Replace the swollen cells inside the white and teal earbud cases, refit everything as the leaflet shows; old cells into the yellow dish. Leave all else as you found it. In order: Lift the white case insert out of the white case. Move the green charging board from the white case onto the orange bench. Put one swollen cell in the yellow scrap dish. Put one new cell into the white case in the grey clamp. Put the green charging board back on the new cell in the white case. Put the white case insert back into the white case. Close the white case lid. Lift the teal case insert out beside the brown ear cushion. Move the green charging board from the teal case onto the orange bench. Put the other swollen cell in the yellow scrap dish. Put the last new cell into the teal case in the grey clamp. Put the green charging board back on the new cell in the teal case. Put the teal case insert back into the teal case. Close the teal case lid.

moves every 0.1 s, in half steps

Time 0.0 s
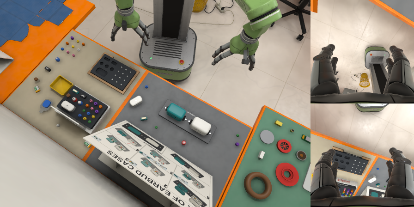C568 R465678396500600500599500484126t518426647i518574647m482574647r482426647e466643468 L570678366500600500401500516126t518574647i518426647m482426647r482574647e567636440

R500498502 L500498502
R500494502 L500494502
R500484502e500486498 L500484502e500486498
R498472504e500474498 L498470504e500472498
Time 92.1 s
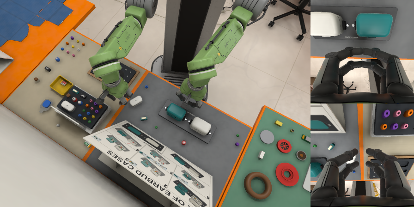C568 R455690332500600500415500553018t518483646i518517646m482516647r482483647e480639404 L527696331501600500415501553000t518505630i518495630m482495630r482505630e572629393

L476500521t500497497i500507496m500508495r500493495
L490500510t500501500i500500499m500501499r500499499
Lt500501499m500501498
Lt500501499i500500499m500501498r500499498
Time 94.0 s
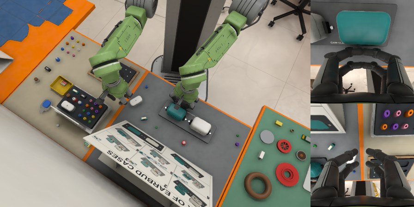C568 R455690332500600500415500553018t518483646i518517646m482516647r482483647e480639404 L521707333500600500415500553000t518506628i518495628m482495628r482506627e570632392

L494506490i500496503r500504503
L496490492t500503500i500498500m500497500r500503500
L498480496t500497496i500508494m500508494r500493494
L498474496t500490492i500516487m500517487r500484488
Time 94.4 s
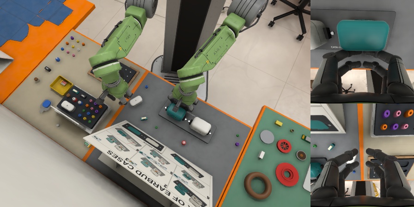C568 R455690332500600500415500553018t518483646i518517646m482516647r482483647e480639404 L520706331500600500415500553000t518509629i518493629m482492629r482508629e568632390

L496466494t500488491i500517487m500517487r500483488
L494460488t500489493i500516489m500516489r500484490
L490460482t500489493i500517488m500517488r500483489
L487464478
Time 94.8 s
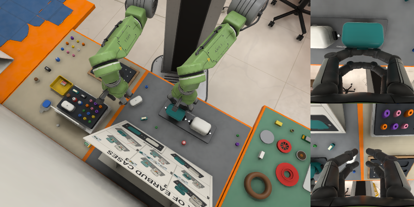C568 R455690332500600500415500553018t518483646i518517646m482516647r482483647e480639404 L518698328500600500415500553000t518506628i518496627m482494627r482505627e567629388

L483470474m500518488r500483489
L483476470i500518488
L483482470t501491495i500515490m500516490r500485491
L485488476498500502500t500495497i500510494m500510494r500491494
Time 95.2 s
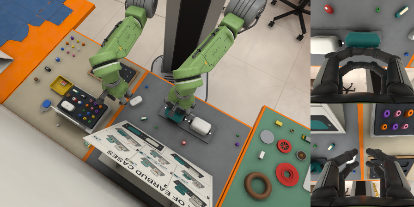C568 R455690332500600500415500553018t518483646i518517646m482516647r482483647e480639404 L515694323500600500415500553000t518506628i518496628m482495628r482505628e563626382

L500498500492500504500t500499499i500504498m500504498r500497498
Re500498498 L515506524484500508500t500501501i500500499m500500499r500500499e535530547
L521516536478500515500t500503501i500496501m500497501r500503501
L523522535474500517500t500507501i500491502m500492501r500508502
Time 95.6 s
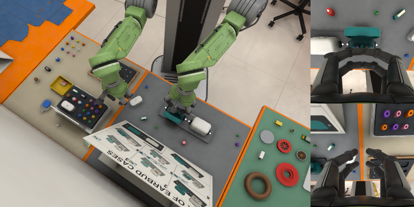C568 R455690332500600500415500553018t518483646i518517646m482516647r482483647e480638404 L515695324494599490415500553000t518508629i518494628m482493629r482507628e569630390

L519528528472500517500t500509501i500488502m500489502r500510502
L512528520474500517500t500507501m500491502r500508502
L506520510484500510500t500503501i500495501m500496501
L502506504
